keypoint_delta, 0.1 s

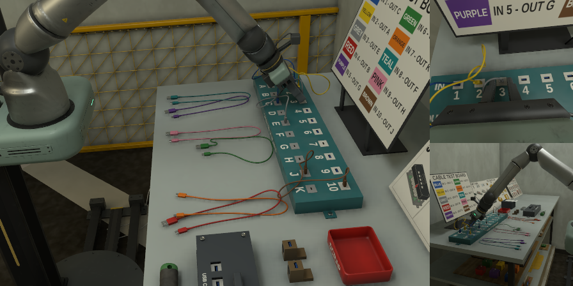R 201 603 1130, 61 79 4, 7 0 -100, 25. Camera 656, -3 55 83, 100 5 0

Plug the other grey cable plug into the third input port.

R496492502502499496501497496
